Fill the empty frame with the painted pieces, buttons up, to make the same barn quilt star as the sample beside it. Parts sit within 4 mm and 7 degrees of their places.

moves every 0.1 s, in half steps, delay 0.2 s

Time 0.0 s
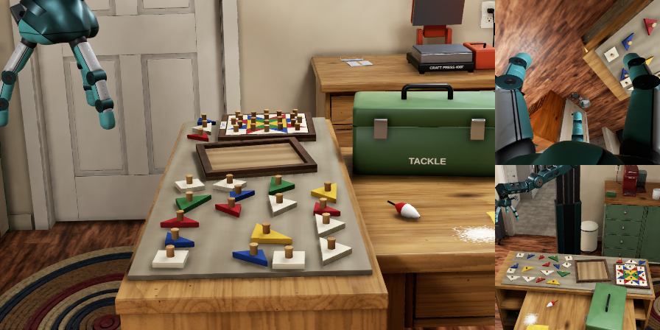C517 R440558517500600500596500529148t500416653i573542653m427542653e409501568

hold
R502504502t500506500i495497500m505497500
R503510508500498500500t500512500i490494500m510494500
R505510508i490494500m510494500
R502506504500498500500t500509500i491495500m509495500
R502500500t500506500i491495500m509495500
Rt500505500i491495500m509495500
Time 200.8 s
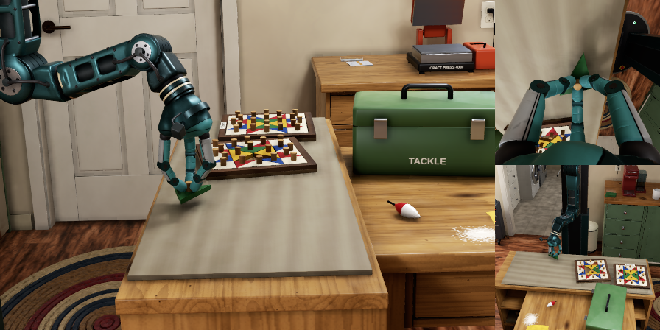C517 R472610606500600500418500557008t500488652i511506652m490506652e395567631

R533484565502530502500
R540496577500532502500
R546500584500534500500
R545500588500534500500
R545500588502534500500
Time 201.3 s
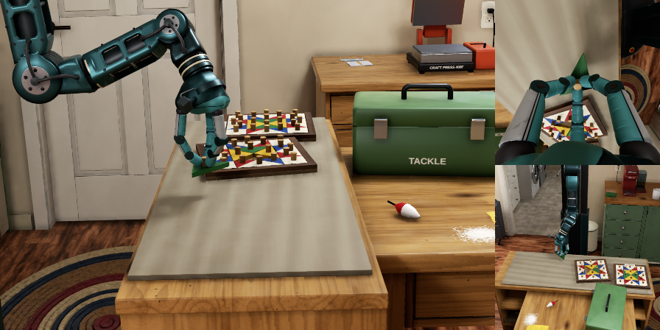C517 R481605624500600499436500577008t500488652i511506652m490506652e407566632

R545500590502534500500
R545500588500534500500
R545498588500534500500
R544498586500534500500
R540502577502532500500
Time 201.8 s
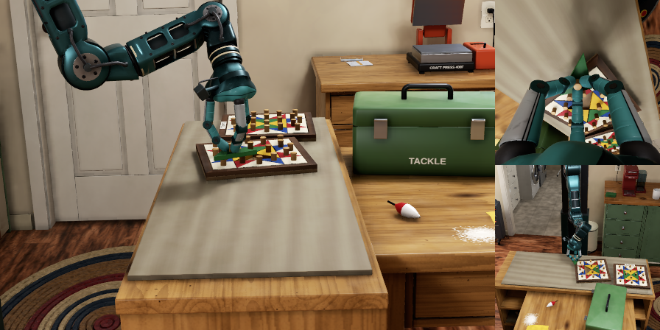C517 R493605648500600499463501593008t500488652i511506652m490506652e426561642

R535504565502530500500
R526506550500526500500
R517508537500518500500
R510506523502510498500
R507504513
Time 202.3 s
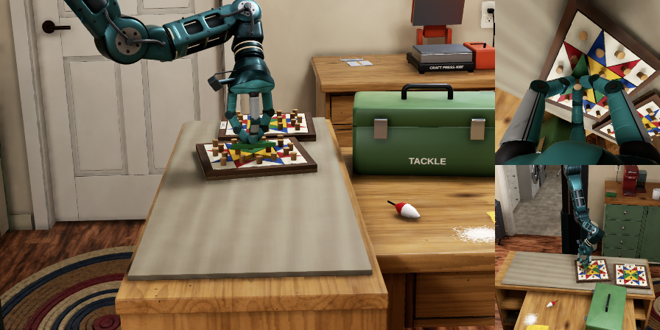C517 R501607664499600499487501599008t500488652i511506652m490506652e440552652

hold
hold
hold
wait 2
R500512500
R500524500500498500500
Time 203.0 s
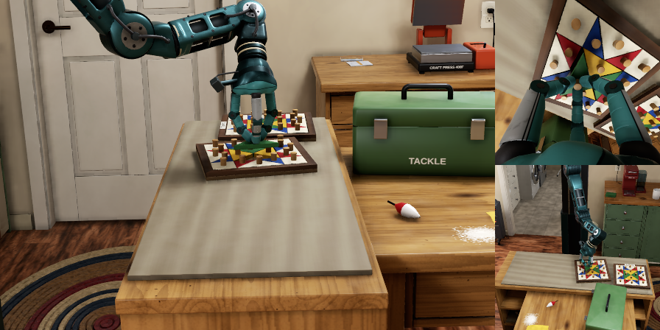C517 R502607665500600500489500599008t500488652i511506652m490506652e441551653

R498524500
R500520500500498500500
R500514500
R500512500
R500510500
